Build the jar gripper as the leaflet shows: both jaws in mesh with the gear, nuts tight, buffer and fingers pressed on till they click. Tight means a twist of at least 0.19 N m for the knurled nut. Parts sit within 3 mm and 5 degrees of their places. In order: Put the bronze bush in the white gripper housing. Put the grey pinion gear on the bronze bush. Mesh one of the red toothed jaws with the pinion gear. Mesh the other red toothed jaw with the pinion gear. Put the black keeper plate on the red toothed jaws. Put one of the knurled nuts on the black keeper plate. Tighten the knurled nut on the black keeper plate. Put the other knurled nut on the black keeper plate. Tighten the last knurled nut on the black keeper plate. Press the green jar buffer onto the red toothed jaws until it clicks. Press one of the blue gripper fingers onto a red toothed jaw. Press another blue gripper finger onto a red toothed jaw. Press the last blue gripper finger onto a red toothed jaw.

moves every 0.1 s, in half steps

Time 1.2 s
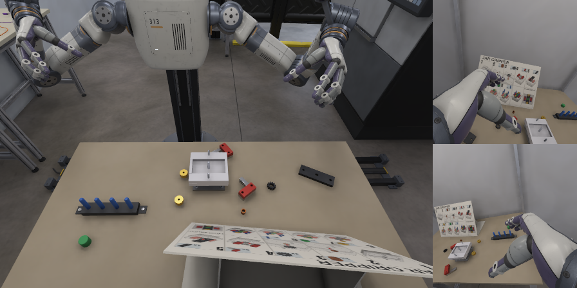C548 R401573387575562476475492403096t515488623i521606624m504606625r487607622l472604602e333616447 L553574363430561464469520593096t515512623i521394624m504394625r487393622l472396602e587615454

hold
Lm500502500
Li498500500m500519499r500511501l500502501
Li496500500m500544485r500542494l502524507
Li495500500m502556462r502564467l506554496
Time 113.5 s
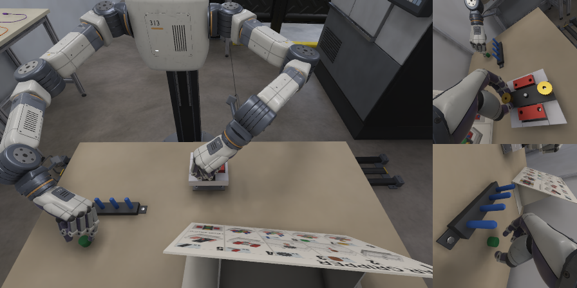C548 R419642299502582443600500503024t515520625i515573626m506544574r490540566l479539560e368595400 L498629339500600500596500529017t515469624i523437625m506438625r490457556l478458550e566586411

L498500503500574500500t500491498i500504499m500504499
L498500503500518500500t500501500i500499500m500499500
L499500502501460498500t500502500i499496500m500497500
L501502503501418498500t501503499i499494500m500495500
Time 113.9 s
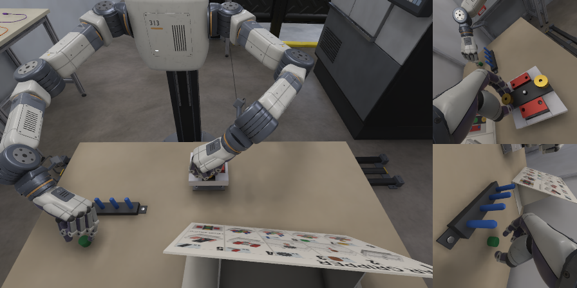C548 R419642299502582443600500503024t515520625i515573626m506544574r490540566l479539560e368595400 L497629339500600500599500517023t514473624i523435625m506436625r490457556l478458550e562588408

L501502503500402500500m500496500
L501500503500404500500i500498500
L500498500500408500500t500501500m500498500r500500503l500501501
L498498499500412500500t500501501i501500500r500502506l501502505
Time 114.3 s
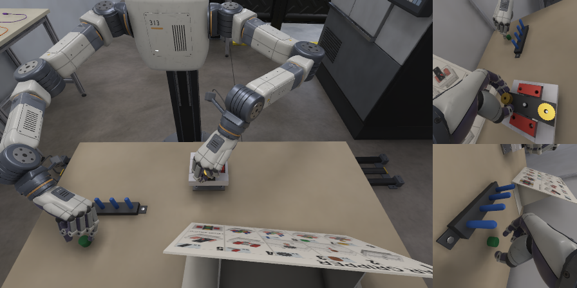C548 R419642299502582443600500503024t515520625i515573626m506544574r490540566l479539560e368595400 L498629339500600501573499569027t515474623i523432625m506432625r490457556l478458551e571585415

L498500499498412499500r500501504l500502504
L500500500500406500500r500502506l501502506
L500500500500398500500m500499500r500501505
L498498499500392500500i500499500l501500504
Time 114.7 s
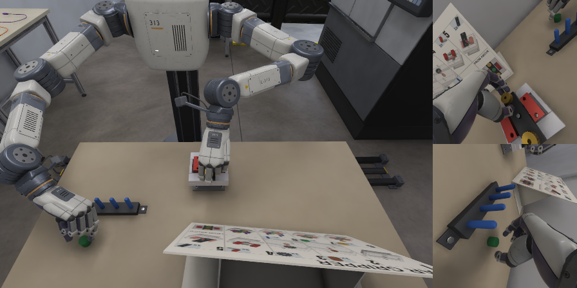C548 R419642299502582443600500503024t515520625i515573626m506544574r490540566l479539560e368595400 L498629339499600501506499600029t515475624i524432625m506431625r490459564l479461558e569583413

L498500499498386499500l500500502
L498500499501384498500r500500501
L500500500501384498500l500500501e406504446
L500502500504384498500t500495500i500503500m500504500e401488450
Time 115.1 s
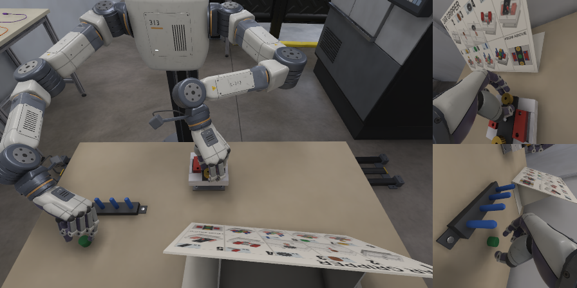C548 R418642299502582443600500503024t515520625i515573626m506544574r490540566l479539560e368595400 L497629339498600500433499574030t515475624i524431625m506431625r490459566l479461559e555585403

L499502502504384498500e400458454
L499500502502404497500i500503500m500504500e419450467
L502498501501446496500t500496500i500503500m500505500
L502498501501482498500t500501500i500503500m500502500
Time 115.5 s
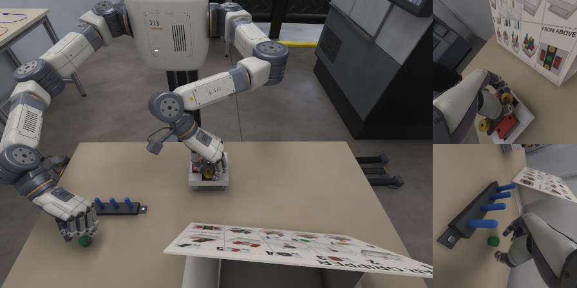C548 R418643299502582443600500503024t515520625i515573626m506544574r490540566l479539560e368595400 L497629339500600500404500529022t515471625i524435625m506435626r490459566l479461560e540578396

Li500504501m500499500
Lt500499499i500499500m500501499
L499500502500506500500t501488497i499503499m500506498r500500499l500500499e503492499
L498500499500542500500t502479494i499507498m500510497r500500497l501500497e529464510
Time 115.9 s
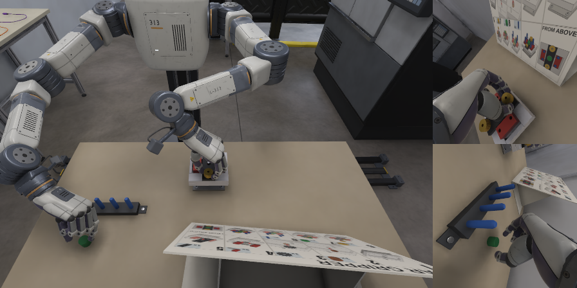C548 R418642299502582443600500503024t515520625i515573626m506544574r490540566l479539560e368595400 L497629339500600500405500532020t515470624i524435625m506436625r490459565l479461559e540577396

L501500498502586501500t501482495i499508498
L502500501502612501500t501481494i499509497m499510496r500500497
L500500500499618502500t502478493i498510497m499511496r500500497l501500498
L500500500499618502500t502475491i498511496m499512495l500500498
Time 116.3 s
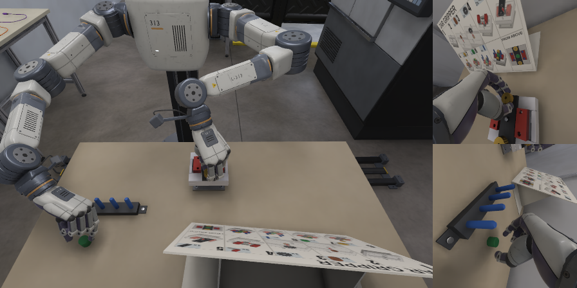C548 R419642299502582443600500503024t515520625i515573626m506544574r490540566l479539560e368595400 L498629339500600501454499589018t515470624i523436625m505437625r490460562l479461556e555573403

L500500500499618502500t503473490i498512496m500512495r500500497l500500498
L500500500499612502500r500500497l500500498e572504551
L498500499499604502500t502474490l500499498
L497500501499596502500i498513496r500499497l500499498
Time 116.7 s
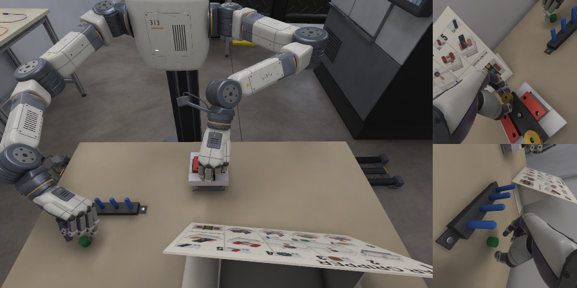C548 R419642299502582443600500503024t515520625i515573626m506544574r490540566l479539560e368595400 L498629339500600501529499596018t516469624i523436625m506437625r490460559l479460553e570574413

L497500501499590502500
L497500501499584502500
L497500501499582502500r499499499l500499499
L497500501500584500500
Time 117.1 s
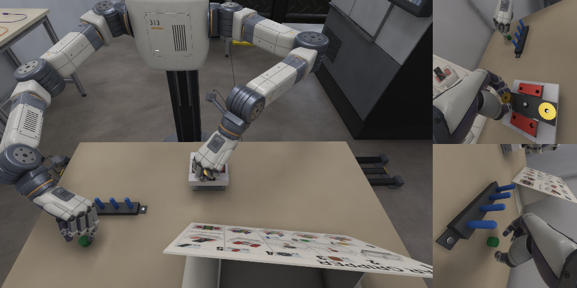C548 R419642299502582443600500503024t515520625i515573626m506544574r490540566l479539560e368595400 L498629339500600500577500563018t516469624i523436625m506437625r490458557l478459552e572578415

L497498501500586500500e468552476
L497500501500596500500t501474490r500499499l500499499e447566464
L499500502500606500500t501477491i499511496m500510495
L496500502500574500500t500490497i500505498m500504498
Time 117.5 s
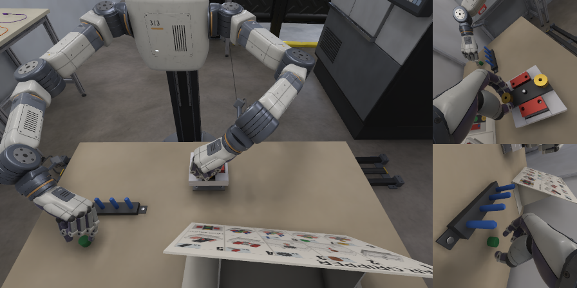C548 R419642299502582443600500503024t515520625i515573626m506544574r490540566l479539560e368595400 L498629339500600500600500502018t516470624i523436625m506438625r490458556l478458551e562588408

L496500502502520501500t500501500i500499500m500499500r500501501l500501501
L498498503501460498500t500502500i499496500m500497500
L501500503501420498500t500503500i499494501m500494501
L501500503500404500500i500496500
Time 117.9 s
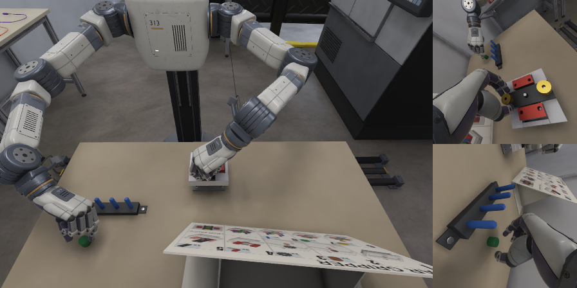C548 R419642299502582443600500503024t515520625i515573626m506544574r490540566l479539560e368595400 L498629339500600501594500533026t515474624i523432625m506434625r490459557l478459552e565588410

L502500501500404500500i500499500m500497500
L500498500498408499500t500502500r500500502l501501502
L500500500498410499500t500501500i501500500m500499500r500499504l501502503
L499500502500410500500r500501505l501501505
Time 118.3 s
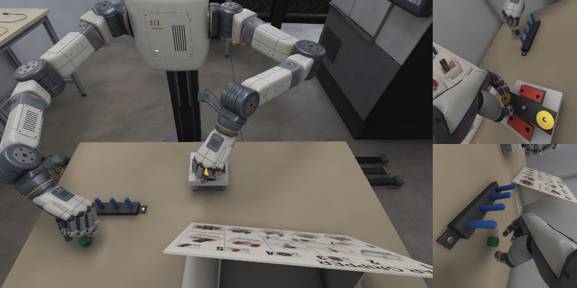C548 R418642299502582443600500503024t515520625i515573626m506544574r490540566l479539560e368595400 L498629339500600500555500583029t515475624i523432625m506432625r490458560l478461554e572585415

L500500500500406500500
L498500499500400500500m501499500r500500502l500500503
L498500499500394500500r500500502
L498500499500390500500r500500502l500500502
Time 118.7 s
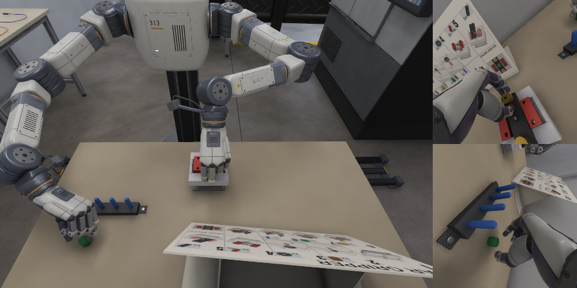C548 R418642299502582443600500503024t515520625i515573626m506544574r490540566l479539560e368595400 L498629339499600500488500599029t515475624i524432625m507431625r490459563l478461558e567584411

L500500500501388498500r500501503e424496448
L500500500501386498500t500499500m500501500
L500500500502386497500t500495500i500504500m500505500l501500501e406488451
L497502501504388498500e404466457
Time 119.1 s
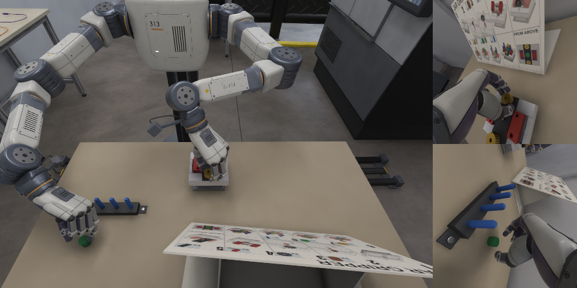C548 R418642299502582443600500503024t515520625i515573626m506544574r490540566l479539560e368595400 L498630339499600500420499561025t515473624i524433625m507433625r490460566l479461559e551583401

L499498502502416497500t500495500i500504500m500505500e426456470
L500498500501458498500t499500500i500504500m500505500
L502500501t500499499i499500500m500501499
Lt501488496i499505498m499506497r500500499l500500499
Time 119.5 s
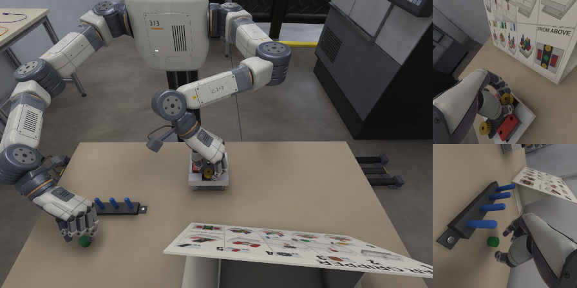C548 R419642299502582443600500503024t515520625i515573626m506544574r490540566l479539560e368595400 L498629339499600500407499536022t515473624i524436625m507436625r490460566l479461560e541578397

Lt503476492i498509497m499510495r500500497l500500497
L499498502501510498500t504467487i498514495m499514494e507490500
L500498500500546500500t504466485i498516494m499515493r500500497e533466512
Re499498502 L503498499500584500500t504466485i498517494m499516493r500500497l501499498
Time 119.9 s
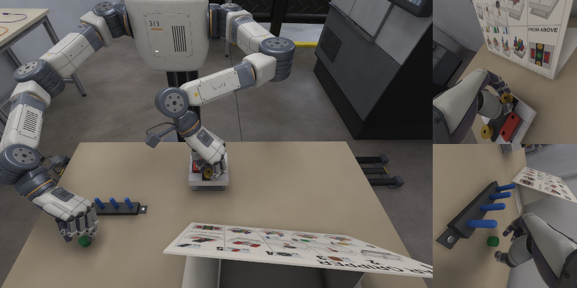C548 R418642299502582443600500503024t515520625i515573626m506544574r490540566l479539560e368595400 L497629339500600500412500547017t515469624i523436625m506437625r490460563l479461557e544575398

L502498501500604500500i498518494m500517493l501499498e585482538
L503498499500608500500t504466484r500500497l501499498
L500498500499610502500r500500497l500500498
L500498500499608502500
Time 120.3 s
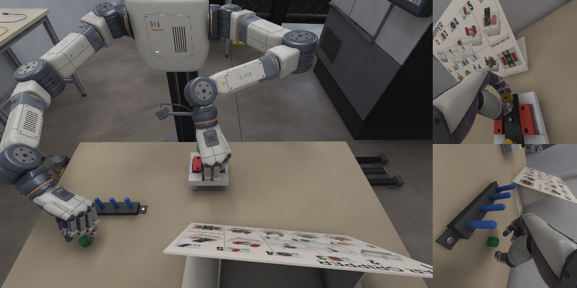C548 R419642299502582443600500503024t515520625i515573626m506544574r490540566l479539560e368595399 L498629339500600501476499597017t515469624i525437625m507437625r490460559l479460554e561574406

L500500500499608502500r500499498l500500498
L498500499499604502500e549508538
L497498501499596502500
L497498501499588502500r499499499l500499499
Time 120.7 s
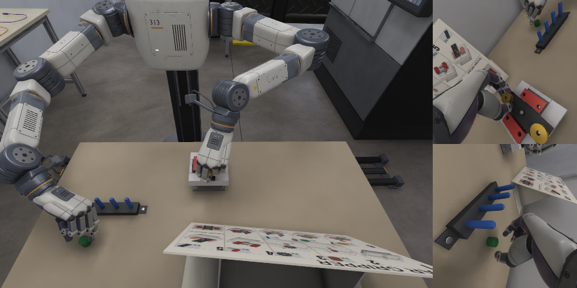C548 R419642299502582443600500503024t515520625i515573626m506544574r490540566l479539560e368594399 L498629339500600500545500589017t515469624i525437625m507437625r490459558l479460552e571575414

L497498501499584502500
L497498501499578502500
L496498502500570500500i496517493r500499499l500499499
L496498502500562500500
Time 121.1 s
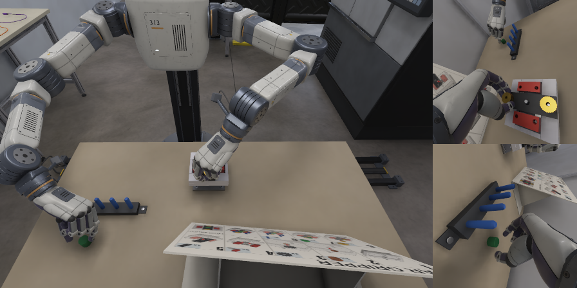C548 R419643299502582443600500503024t515520625i515573626m506544574r490540566l479539560e368594400 L498629339500600500583500556017t520469624i524437625m507438625r490458557l478458551e571580414

L495498504500540500500
L497498505500518500500t498465484m499514493r500499499
hold
hold
Lt497465484
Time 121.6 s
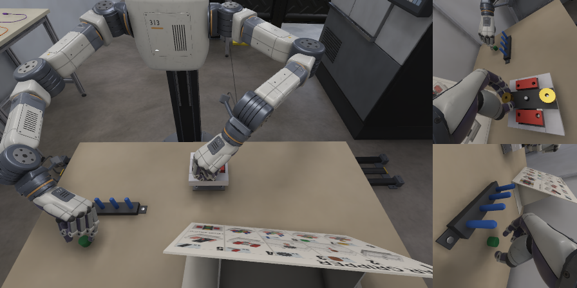C548 R419642299502582443600500503024t515520625i515573626m506544574r490540566l479539560e368594400 L498629339499600499589501545016t520469624i523437625m506439625r490457556l478458551e570582413

L495498504503510499500
L496498502501528498500
L495498504500534500500t496466484e481506485
L497498505500524500500
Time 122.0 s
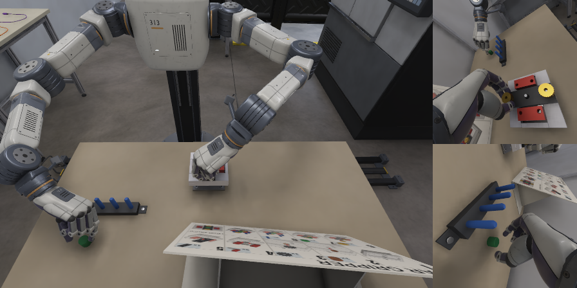C548 R419643299502582443600500503024t515520625i515573626m506544574r490540566l479539560e368594400 L498629339499600500595501532016t520469624i523437625m506439624r490457556l478458551e568583411

hold
Lt494466484
hold
L495498504501500498500t498473489i498515495m500510495
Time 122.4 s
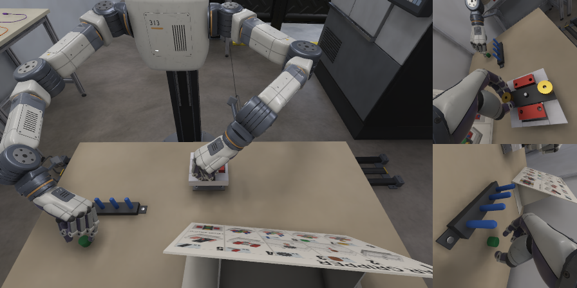C548 R419643299502582443600500503024t515520625i515573626m506544574r490540566l479539560e368594400 L498629339499600500596501529016t519469624i523436625m505439624r490457556l478458551e567583411

L495498504501490498500t498489497i499506499m500504499
L497498505501478498500t501501500i500499500m500499500
L497498505500480500500t500503500i500497500m500497500
Lt501499500i500500499m500500499
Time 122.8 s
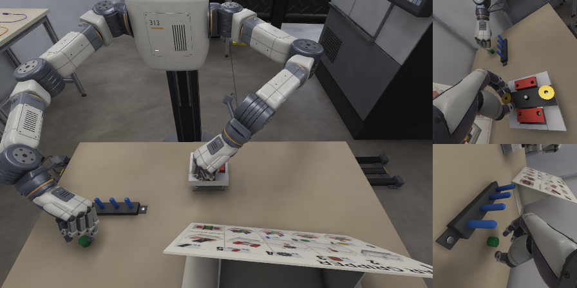C548 R419642299502582443600500503024t515520625i515573626m506544574r490540566l479539560e368594400 L498629339499600500593501538020t519471624i523436625m505438625r490457556l478458551e569582412

L499498502501498498500t501500500i500498500m500499500
L500494500t500506499i500493500m500493500r500501501l500501501
L499482502501494498500t498507499i500494500m501491500r500503503l500500503
L501468503500486500500t496506499i500496500m501492500r500500505l500501504
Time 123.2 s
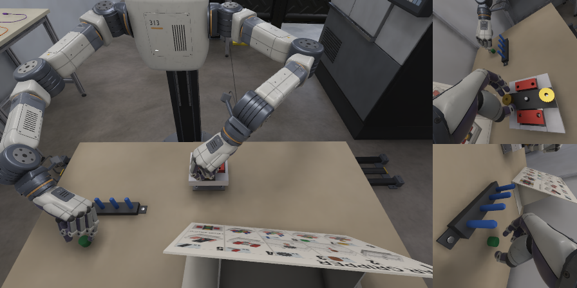C548 R418643299502582443600500503024t515520625i515573626m506544574r490540566l479539560e368594400 L497627339500600500591500541031t519477624i523430625m505431625r490459557l478458552e569581412

L502466516500468500500t497502500m501497500r500501504l501502506e524468518
L503474528500450500500t498500501m500500501r500500507e535460531
L500482539500440500500t499499501r500501505l500501502
L499490545500436500500i500499500r500500504l500500502
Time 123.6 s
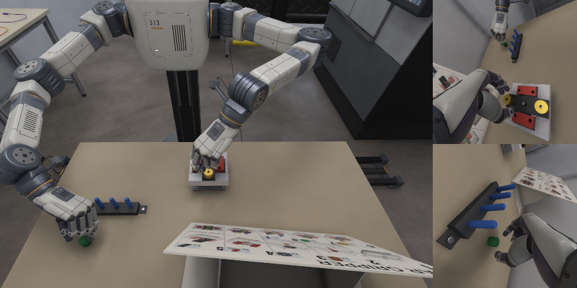C548 R419642299502582443600500503024t515520625i515573626m506544574r490540566l479539560e368595400 L498622344500600500575500567035t516479624i523429625m506428625r490460564l478460558e575574417

L499494548500436500500r500500502
L498500549502434501500
L499504548502434501500
L499508545500436500500l501501501
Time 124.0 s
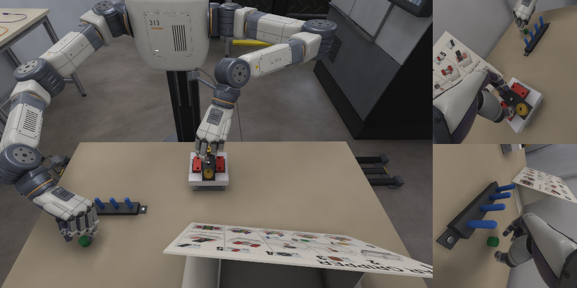C548 R418642299502582443600500503024t515520625i515573626m506544574r490540566l479539560e368594400 L497622354499600500538500593035t515478625i523428625m506429626r490460566l478460559e578571421

L499514538500438500500
L499520530500442500500e479498478
L498526518503460499500
L498526506503480499500t500495500i500504501m500505500
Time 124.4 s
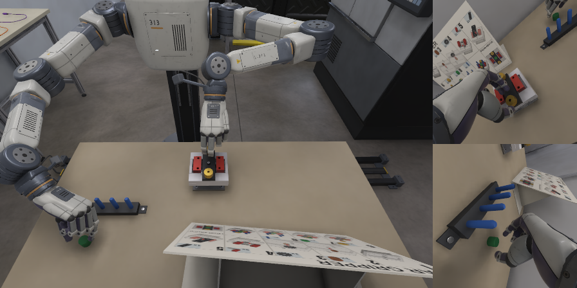C548 R418642299502582443600500503024t515520625i515573626m506544574r490540566l479539560e368594400 L497625361499600499500501600035t515478625i523428625m506429626r490460566l479461560e575571418

L499526502t500494500m500506500
L500520500i500504500m500506500
L500510500t499495500i500507500m500506500
Lt499495500i500507500m500506500
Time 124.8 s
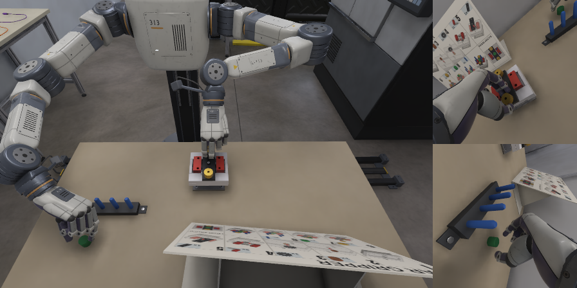C548 R419642299502582443600500503024t515520625i515573626m506544574r490540566l479539560e368594400 L497629361499600500497500600023t515472625i523433626m506435626r490460566l479461560e574573417

Lt499500500i500506500m500501500
Lt500495498i500504499m500504498
Lt502480493i499510496m500511495r500500498l500499498
Lt504467487i498515494m499517492r500500497l500500497
Lt503473490i498513495m499514494l501500497
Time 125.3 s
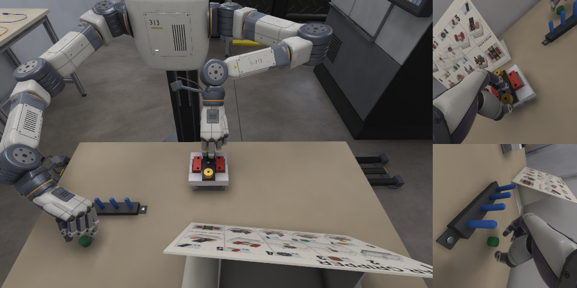C548 R419642299502582443600500503024t515520625i515573626m506544574r490540566l479539560e368594400 L497629361500600501498499600018t515470624i524438625m506437625r490460565l479461558e574573417

Lr500500497l501500497
Lr500500497
L500498500500510500500l500500498
L500498500500532500500r500500497l500500498
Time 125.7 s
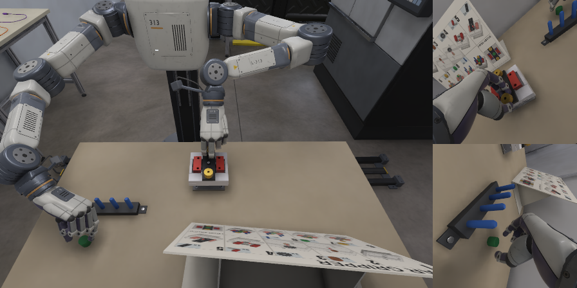C548 R418642299502582443600500503024t515520625i515573626m506544574r490540566l479539560e368594400 L497629361500600501500499600017t515469624i524438625m505437625r490460561l479461555e575573417

L502500501500548500500
L500500500499552502500r500500497l500499498e529500529
L500498500499542502500
L498498499499524502500t499472488i497515494m501514493r500499498l500499498
